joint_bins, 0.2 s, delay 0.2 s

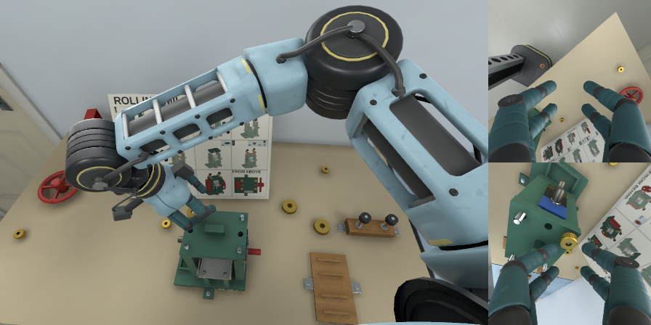R joints 104 -2 -105 94 -81 99 -98, 374 4 1063, 9 -42 -90, 98 19 1, 31, tips 19 -23 131, 19 24 131, -19 23 131, -19 -23 131. L joints 99 98 -84 126 -82 103 58, 333 400 1130, 0 0 -100, 87 50 0, 35, tips 18 26 131, 19 -25 131, -19 -26 131, -19 26 131. Torso joints 791. Base. Camera 126 -17 1485, 60 -17 -78, -28 -96 0

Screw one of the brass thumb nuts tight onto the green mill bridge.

132 147 123 159 97 98 62 71 128 128 128 128 128 128 128 128 128 128 128 128 128 128 128 128 128 128 128 81 128 128 128 128 128 128 128 128 128 128 128 128 128 128 128 128
